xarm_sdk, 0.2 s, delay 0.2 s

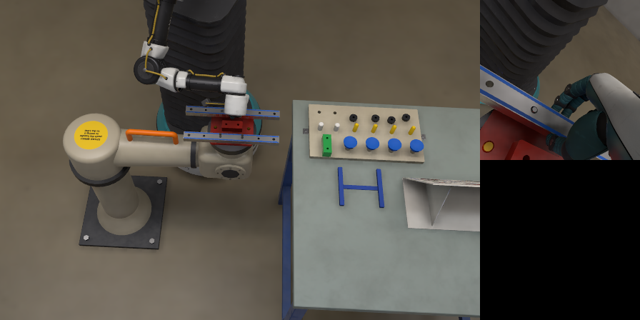R 293 -341 906, -1 -1 -100, -35 94 0, 24, tips 14 27 124, 24 66 125, 6 66 125, -10 43 56, -22 41 51. Base. Camera 741 -1315 2524, -18 44 -88, 90 43 2
arm.set_servo_cartesian([293.3, -341.5, 905.6, -179.8, -0.6, -159.3])
arm.set_gripper_position(209)
arm.move_thumb(14.0, 27.5, 123.7)
arm.move_index(24.1, 65.7, 125.1)
arm.move_middle(5.8, 66.5, 125.0)
arm.move_ring(-10.0, 43.0, 56.0)
arm.move_little(-21.8, 41.4, 50.9)
base.move(0.0, 0.0, 0.0)

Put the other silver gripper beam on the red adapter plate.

arm.set_servo_cartesian([292.9, -340.5, 895.2, -179.8, -0.6, -159.4])
arm.set_gripper_position(77)
arm.move_thumb(19.2, 62.8, 108.5)
arm.move_index(21.1, 47.7, 119.0)
arm.move_middle(5.2, 47.9, 116.6)
arm.move_ring(-10.2, 43.3, 55.8)
arm.move_little(-21.4, 41.4, 50.9)
